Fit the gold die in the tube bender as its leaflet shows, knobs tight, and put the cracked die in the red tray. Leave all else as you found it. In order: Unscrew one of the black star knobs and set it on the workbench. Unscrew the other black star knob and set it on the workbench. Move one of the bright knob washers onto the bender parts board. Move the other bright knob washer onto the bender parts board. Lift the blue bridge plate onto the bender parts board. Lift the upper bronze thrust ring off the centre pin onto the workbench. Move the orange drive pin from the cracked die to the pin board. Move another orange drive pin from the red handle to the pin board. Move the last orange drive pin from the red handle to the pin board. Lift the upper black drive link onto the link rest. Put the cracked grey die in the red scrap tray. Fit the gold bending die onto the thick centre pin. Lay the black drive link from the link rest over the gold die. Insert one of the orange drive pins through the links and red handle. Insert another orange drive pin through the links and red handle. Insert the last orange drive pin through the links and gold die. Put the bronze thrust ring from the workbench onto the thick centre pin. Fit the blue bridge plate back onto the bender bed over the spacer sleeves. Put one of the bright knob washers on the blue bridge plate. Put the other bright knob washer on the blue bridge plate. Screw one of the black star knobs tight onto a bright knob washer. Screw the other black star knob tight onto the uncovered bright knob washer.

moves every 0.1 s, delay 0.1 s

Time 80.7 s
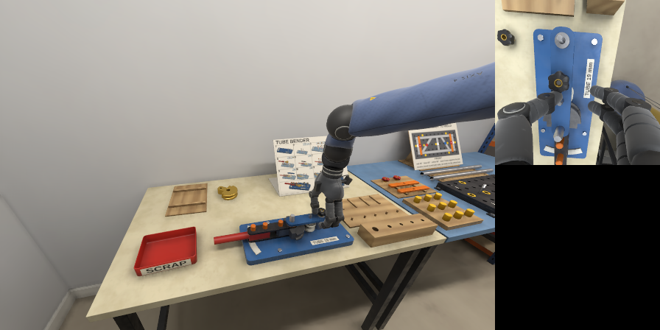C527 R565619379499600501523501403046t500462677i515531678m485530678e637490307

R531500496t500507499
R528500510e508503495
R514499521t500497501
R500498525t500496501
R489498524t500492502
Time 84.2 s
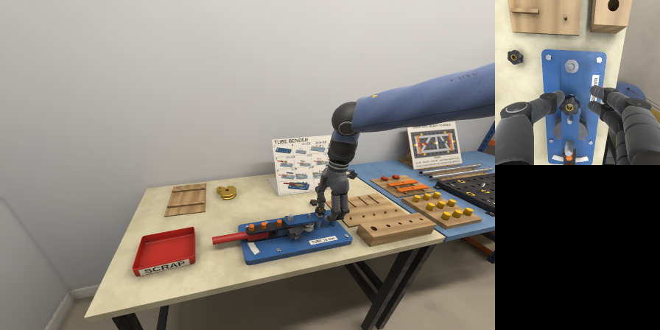C527 R570618388499600501520501402046t500463677i515531678m485531678e636491307

R481499481t500502500
R493499475t500503499e508498492
R504499475t500505499
R516499479t500508498
R526499488t500511498
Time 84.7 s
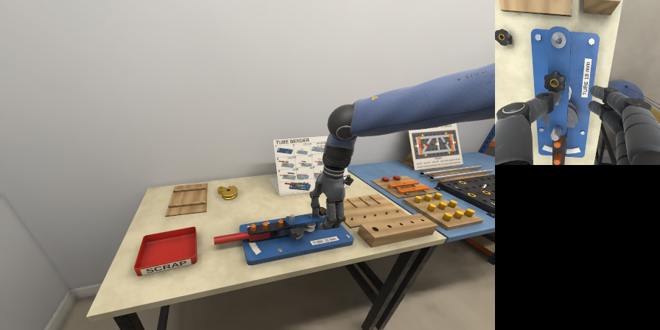C527 R566618378499600501522501403048t500461678i515531678m485531678e637490306

R532498502t500509498
R527499516
R512500525t500496501
R496499527t500495502e485501516
R484498523t500491503
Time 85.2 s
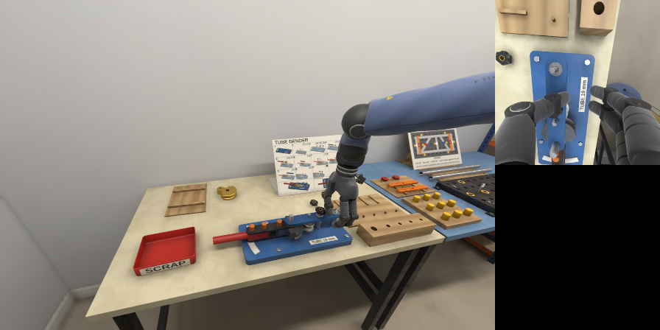C527 R576618383499600500521500402032t500476674i515531678m485531678e642491303

R475498515t500488504
R471499503t500491502
R473500492
R481499483
R491498477t500504499
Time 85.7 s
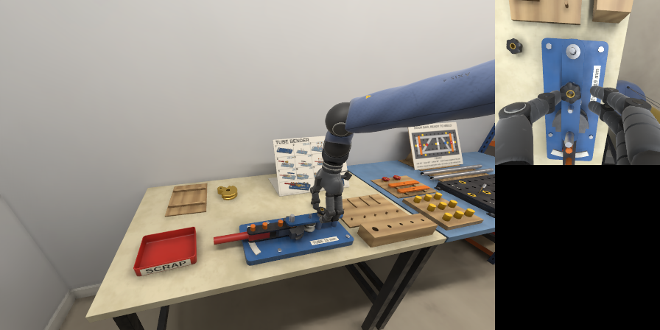C527 R566618386500600501521501402048t500461678i515531678m485531678e635491309

R502499474t500506499
R512499476t500509499e516500485
R524500486t500510499e517501484
R529500500t500506499e514503489
R524500514
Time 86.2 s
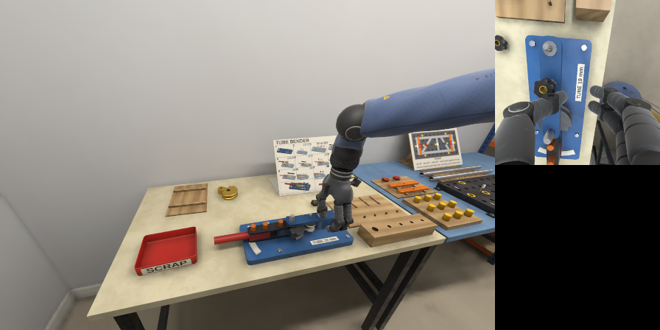C527 R571617377499600501522501403037t500471676i515531678m485531678e641490303

R513500523t500497500
R499499526
R488498523t500492502
R479499515t500493502
R475499509t500494501
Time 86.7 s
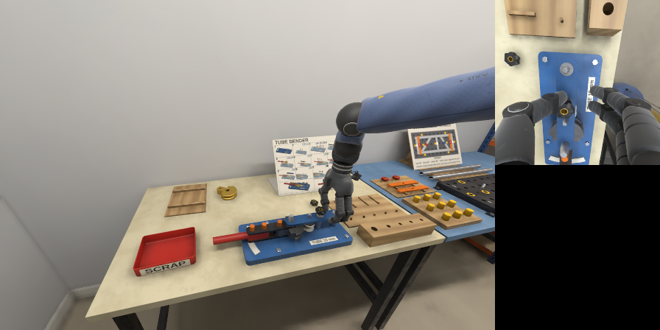C527 R574618387499600500521501402041t500467676i515531678m485531678e639491305

R482498510
R492496511t500502500e489500509
R498497508t500503500
R499498503
hold
